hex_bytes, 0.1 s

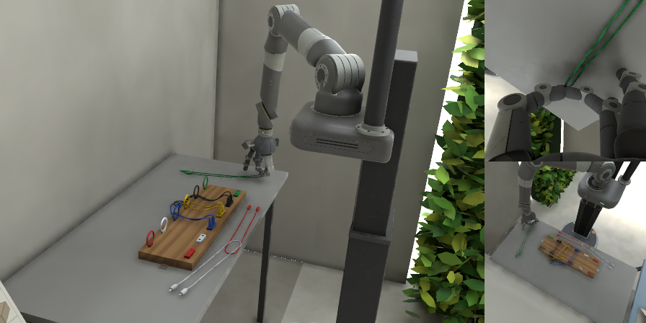R 129 820 1953, 0 100 1, -43 -1 90, 0, tips 0 -10 159, 30 95 176, 0 7 161, -30 94 176. Base. Camera 851, 2 37 93, 100 -6 0

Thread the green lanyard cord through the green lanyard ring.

7CD7728257F87FD85EFFF800800800800800800800800800800800800800800800
